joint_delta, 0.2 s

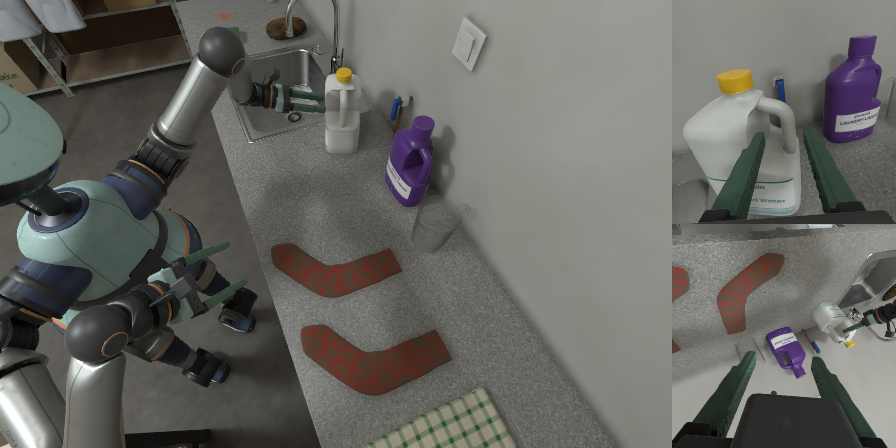R joints 81 24 -40 115 -88 83 51, 369 38 323, 17 79 -59, -68 53 51, 64. L joints 148 27 99 126 129 82 -145, 282 642 212, 83 50 -25, 51 -86 0, 44. Torso joints 365. Camera 629 -122 881, -18 49 -85, 93 38 2

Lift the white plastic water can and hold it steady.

R500500500500500500500500 L475517556467541472491500
